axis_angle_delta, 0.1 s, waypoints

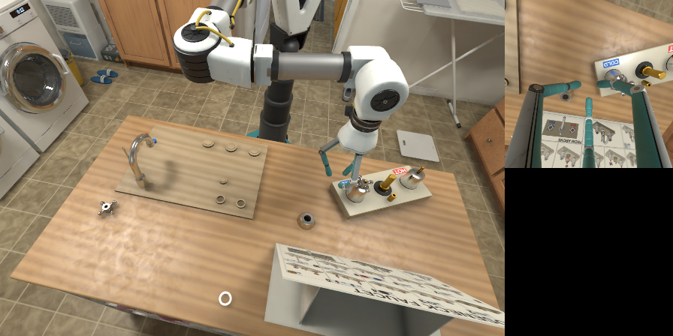R 577 -257 133, 4 5 -100, 87 49 6, 36, tips 0 -24 199, 21 12 199, -21 12 199. Base. Camera 756 -696 698, -47 35 -81, 55 84 5

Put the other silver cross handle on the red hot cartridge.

position: -8.3 -15.4 -1.7; rotation: -0.08 0.05 1.00 9.7; gripper: 3.5; thumb: 0.0 0.0 0.0; index: 0.0 0.0 0.0; middle: 0.0 0.0 0.0
base: 0.0 0.0 0.0
